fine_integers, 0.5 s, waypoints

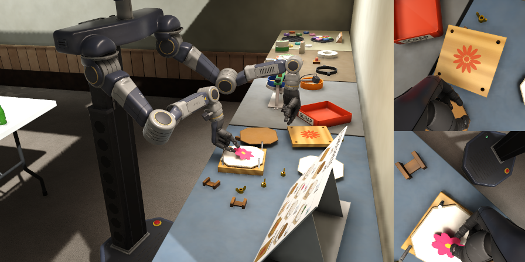R 465 62 918, 80 21 -56, -54 -15 -83, 2, tips 15 34 125, 16 58 127, 7 43 69, -10 41 61, -22 40 56. L 599 302 963, -10 -67 -74, -11 -73 67, 10, tips 15 -29 124, 15 -65 125, 7 -43 74, -10 -40 66, -21 -39 59. Base. Camera 1054 -1172 1658, -47 77 -44, 86 51 -5
46512,6187,91836,-18019,13814,-7347,168,1548,3392,12460,1611,5773,12677,666,4348,6908,-1029,4074,6134,-2163,4031,5560,59922,30207,96325,23962,-1828,-736,965,1507,-2924,12414,1521,-6467,12533,650,-4311,7369,-1009,-4008,6577,-2147,-3864,5932,0,0,0

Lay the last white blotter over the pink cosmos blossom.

46236,5984,91459,-19429,14748,-6308,977,1532,2935,12413,1486,6454,12538,570,4346,7369,-1023,4018,6530,-2081,3930,5902,59916,30203,96328,23957,-1829,-734,941,1510,-2855,12373,1508,-6462,12512,644,-4343,7330,-1014,-3998,6577,-2117,-3868,5938,-6,-8,-1
